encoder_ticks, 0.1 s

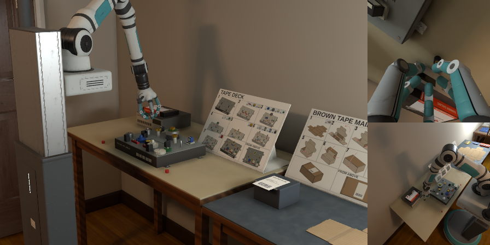R joints -25 49 109 -32 11 -18, 552 201 903, 23 -1 -97, 27 96 5, 32, tips 0 -24 147, 22 -7 146, 14 20 146, -14 20 146, -23 -7 147. Torso joints 843. Base. Camera -733 -1685 1484, 60 75 -26, 78 -62 0
1764,2609,3290,1683,2178,1842,32,0,-24,147,22,-7,146,14,20,146,-14,20,146,-23,-7,147,843,0,0,2048

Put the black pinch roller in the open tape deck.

1738,2621,3272,1595,2182,1977,32,0,-25,146,22,-7,146,14,19,146,-14,19,146,-22,-7,147,843,0,0,2048
